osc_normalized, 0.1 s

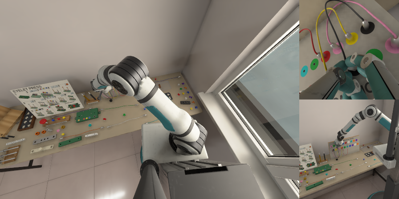R 551 503 205, 56 11 -82, 81 15 57, 33, tips 0 28 100, 6 -6 144, 15 17 145, -16 17 146, -7 -7 145. Base. Camera 1 183 917, 48 -4 -87, -8 -100 0

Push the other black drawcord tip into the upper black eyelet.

[0.007, 0.000, -0.004, -0.008, 0.006, -0.002, 0.34, 0.000, 0.000, 0.000, 0.000, 0.000, 0.000, -0.001, 0.023, 0.004, 0.000, 0.030, 0.003, 0.000, 0.000, 0.000, 0.000, 0.000, 0.000]
